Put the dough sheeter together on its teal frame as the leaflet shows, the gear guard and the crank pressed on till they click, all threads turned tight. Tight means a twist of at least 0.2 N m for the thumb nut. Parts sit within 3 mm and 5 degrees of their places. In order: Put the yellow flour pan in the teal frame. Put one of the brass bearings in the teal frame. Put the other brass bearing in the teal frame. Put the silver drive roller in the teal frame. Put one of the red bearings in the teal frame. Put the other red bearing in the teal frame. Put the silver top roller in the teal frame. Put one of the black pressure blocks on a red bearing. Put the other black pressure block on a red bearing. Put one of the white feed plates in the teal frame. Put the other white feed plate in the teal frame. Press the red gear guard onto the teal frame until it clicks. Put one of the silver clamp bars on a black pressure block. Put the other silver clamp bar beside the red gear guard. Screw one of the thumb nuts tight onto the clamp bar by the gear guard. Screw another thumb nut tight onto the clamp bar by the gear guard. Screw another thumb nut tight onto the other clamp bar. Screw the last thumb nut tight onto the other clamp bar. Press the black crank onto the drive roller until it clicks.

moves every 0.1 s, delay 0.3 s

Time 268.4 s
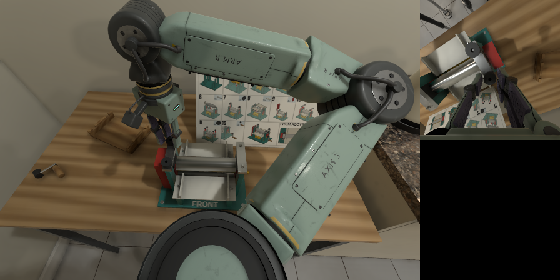C552 R473588319499600500410499544029e560548307 E502552

R500500500500444500500e500502501
R500500500500448500489e498511507
R500500500500468500500
R500501500500491500500
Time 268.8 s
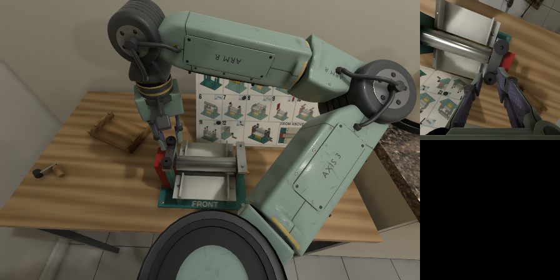C552 R473588319499600500407499463029e560548307 E502552

R500500500500519500500
R501500500500541500500e504475484
R501501500500550500500
R501501500500552500500
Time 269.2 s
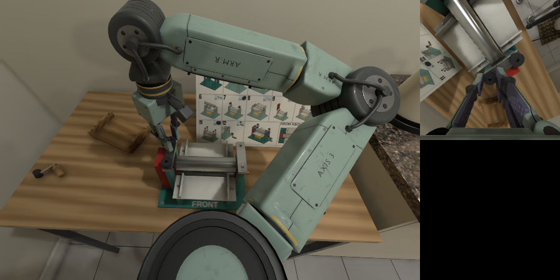C552 R473588319499600500436499423024e560552309 E502552

R500501500500553500500e500484490
R500501500500552499500e499499501
R500501500500553500500e500498499
R500501500500552500500e500496497
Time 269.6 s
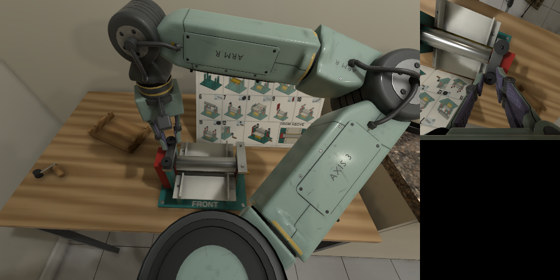C552 R473588319499600500402499482023e561540301 E502552

R500501500500552500500e500500500
R500501500500552500500e500503502
R500501500500552500500e499501501
R500501500500551500500e500501500
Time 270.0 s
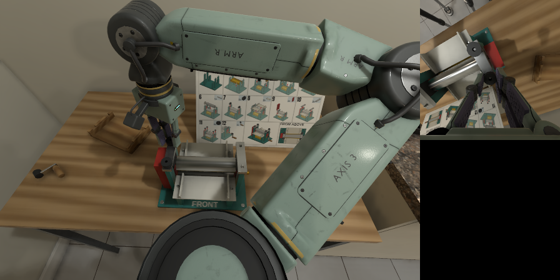C552 R473588319499600500418499557023e561539301 E502552

R500501500500551500500e499502502
R500501500500552500500e499504503
R500501500500551500500e499497498
R500501500500550500500e499497498
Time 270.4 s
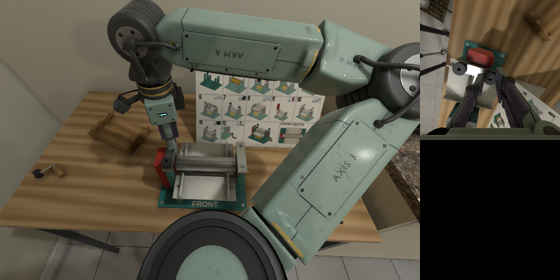C552 R473588319499600500483500598023e561539301 E502552

R500501500500551500500e499501501
R500501501500551500500e499500501
R500501501500552500500e499499500
R500501501500552500500e499502502
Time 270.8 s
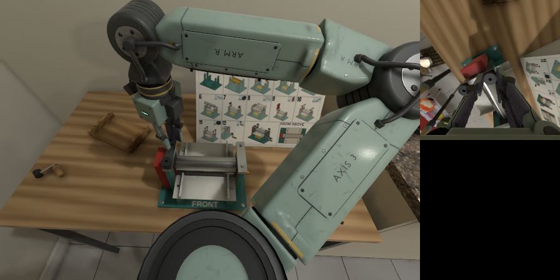C552 R473588319499600500558501582023e561539301 E502552

R500501501500553500500e499504503
R500501501500552500500e499497498
R500501501500551500500e499497498
R500501501500552500500e500501501
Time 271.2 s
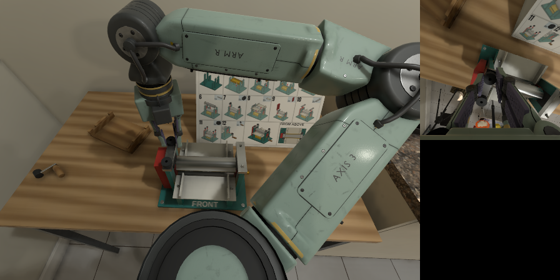C552 R473589319499600500598501517023e561540301 E502552

R500501501500552500500e500501501
R501501501500553499500e499499500
R501501501499551499500
R501501501499547500500e499477484
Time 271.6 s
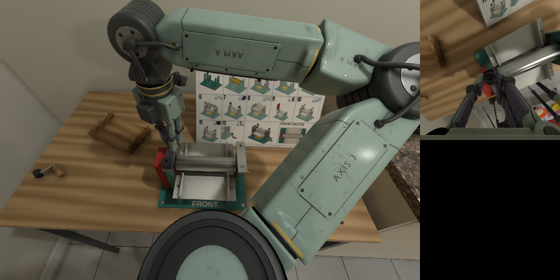C552 R473589319499600500582501443023e561539301 E502552

R501501500500529500500
hold
R501501500500502499500
hold
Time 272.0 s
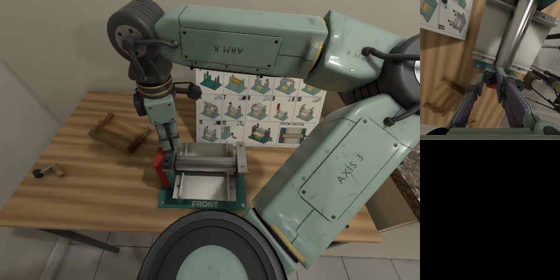C552 R473589319499600499519499402023e561534297 E502552

hold
R501501500500500500510
R501501500500497500506
R500500500500478500500
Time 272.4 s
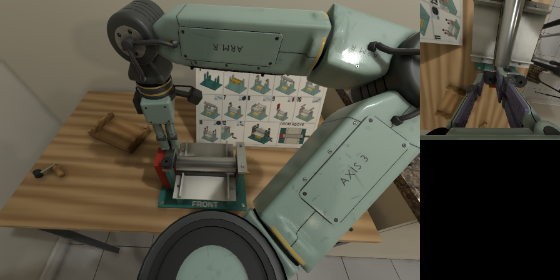C552 R473589319499600499509499400023e561532296 E502552

R499499500500457500500e501526519
R500500501500447500500
R500500500500445500500e498533522
R500500500500445500500e498523515
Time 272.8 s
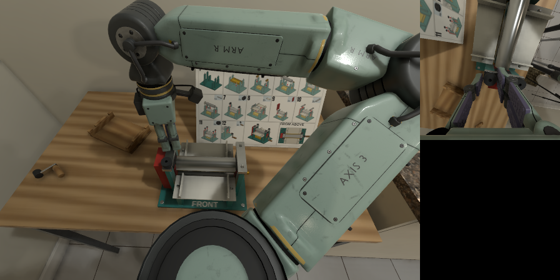C552 R473589319499600499523499403030e561534297 E502552

R499500500500446500500e499510507
R499500500500446500500e499503503
R500500500500445500500e501502501
R500500500500445500500e500502501
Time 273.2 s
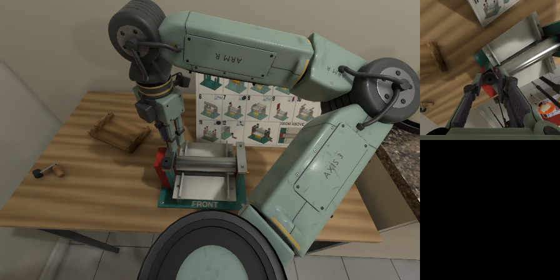C552 R473588319499600499587500450030e561547306 E502552

R500500499500445500500e500501501
R500500499500445500500e501498499
R500500500500446501500e501497497
R500500500500446501500e501501499
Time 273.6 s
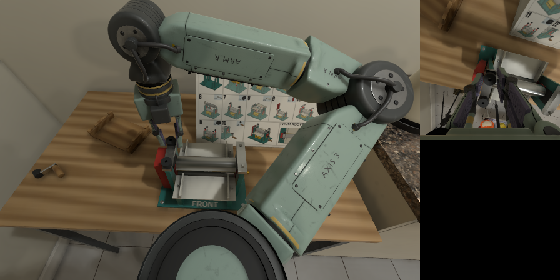C552 R473588319499600499595501530030e560548307 E502552

R500500500500445500500e500500500
R500500500500446500500e500497499
R501500500500447500500e500497498
R501500500500446500500e499500500
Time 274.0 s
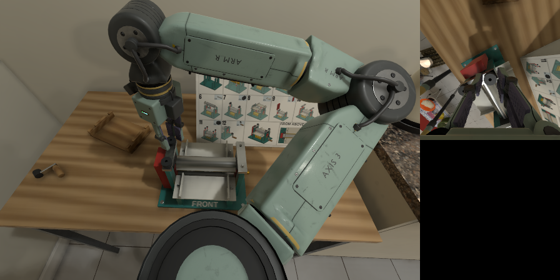C552 R473588319499600500540501591029e561548307 E502552

R500500500500445500500e500502501
R500500500500445500500e500502501
R500500500500445500500e500503502
R500500500500445500500e500502501
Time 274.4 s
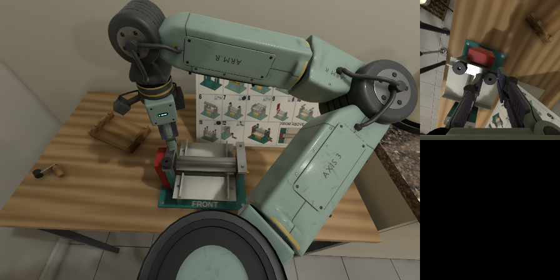C552 R473589319499600500460500592029e561548306 E502552

R500500500500446500500e500498499
R500500500500446500500e500497498
R500500500499446500500e500499500
R500500501499445500500e500501501
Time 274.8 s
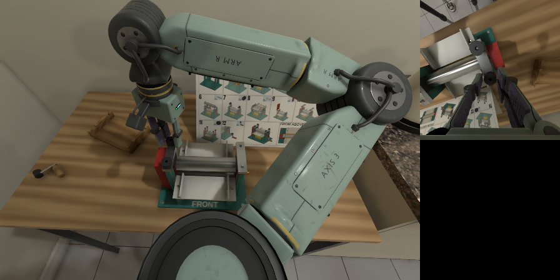C552 R473589319499600500405499532029e560549307 E502552

R500500501500445500500e501502501
R500501500500445500500e499507504
R499500500500449500489
R499500500500468500500
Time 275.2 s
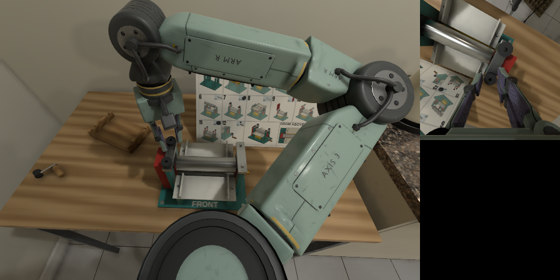C552 R473589319499600499412499452029e560548307 E502552

R500500500500492500500
R501500500500520500500e504486491
R501500500500543500500
R501500500500553499500
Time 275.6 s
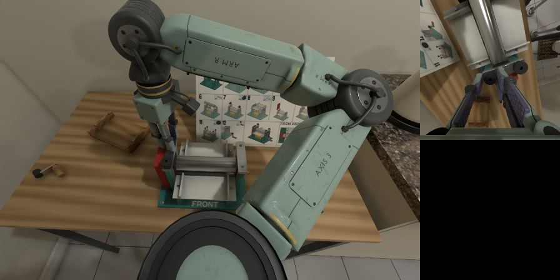C552 R473588319499600499464499407025e559554310 E502552

R500500500500555499500
R500500500500556500500e502479486
R500500500501555500500e501492494
R500500500500555500500e500498498
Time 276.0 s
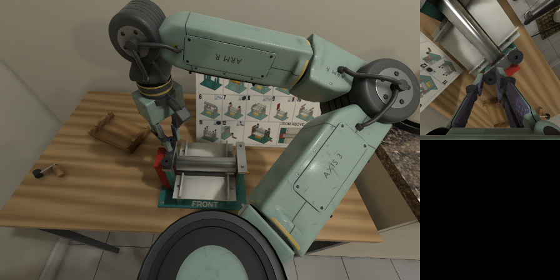C552 R473589319499600499422499437024e561545305 E502552

R500500500500555500500e500499499
R500500500500555500500e499500500
R500500500500555499500e500501501
R500500500500555499500e499498500
